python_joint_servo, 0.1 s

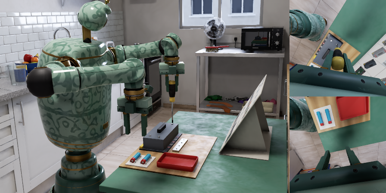R joints 117 73 -103 121 -119 109 -72, 417 -338 177, 0 1 -100, 99 -11 0, 50. L joints 108 29 -84 107 -124 124 142, 451 105 230, -1 4 -100, 96 29 0, 29. Torso joints 276. Base. Camera 767 -1376 568, -28 93 -24, 96 28 -3
right.servo_j([2.044, 1.270, -1.805, 2.104, -2.078, 1.899, -1.249])
right.gripper.move(0.050)
left.servo_j([1.884, 0.511, -1.466, 1.860, -2.164, 2.170, 2.476])
left.gripper.move(0.029)
torso.move(0.276)
base.move(0.000, 0.000, 0.000)

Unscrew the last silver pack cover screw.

left.servo_j([1.932, 0.523, -1.521, 1.876, -2.103, 2.082, 2.020])
left.gripper.move(0.019)
